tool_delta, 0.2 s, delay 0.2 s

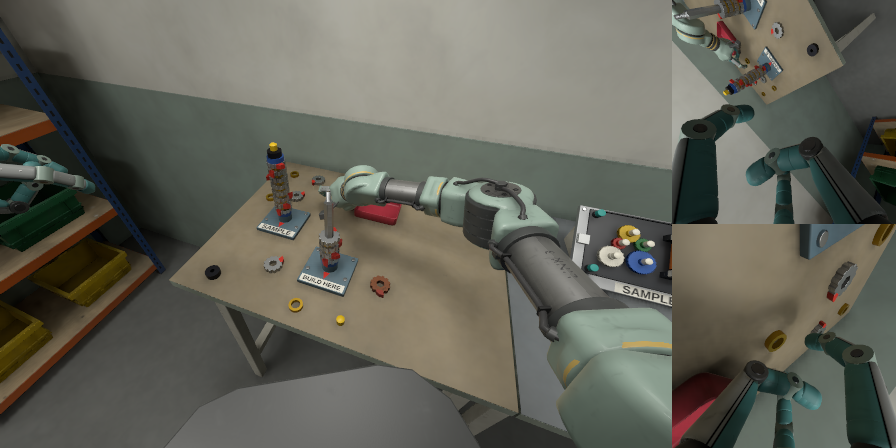R 4 519 677, -24 67 70, -22 -74 63, 50, tips 0 28 102, 31 18 147, -31 18 147. L -402 242 324, 37 70 61, -35 71 -61, 65, tips 0 -28 102, 40 -23 147, -41 -24 147. Base. Head -9 43. Camera 554, 0 68 73, 100 0 0

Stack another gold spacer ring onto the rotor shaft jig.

R499499502500499501501t500500499i500500500m500500500 L501500500500500500501t500500500i500500500m500500500
